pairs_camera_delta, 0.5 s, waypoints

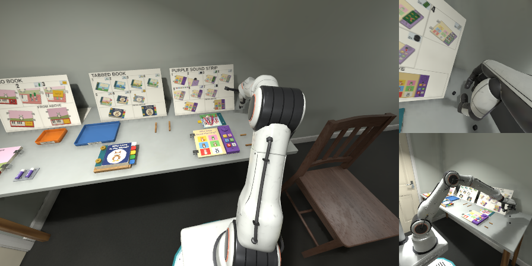R 289 -207 1001, 6 47 88, 41 -82 41, 6, tips 25 47 155, 26 86 157, 9 61 105, -14 57 94, -30 56 85. Base. Camera 639, 0 -71 -70

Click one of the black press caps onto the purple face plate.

position x=+14 y=-2 z=+41 rotation rx=-13.3 ry=-6.4 rz=-4.4 grip=+1 thumb thumb_x=+0 thumb_y=+0 thumb_z=-1 index index_x=+0 index_y=+0 index_z=+0 middle middle_x=+0 middle_y=+0 middle_z=+0 ring ring_x=+0 ring_y=+0 ring_z=+0 little little_x=+0 little_y=+0 little_z=-1 | base forward=+0 left=+0 turn_left=+0.0
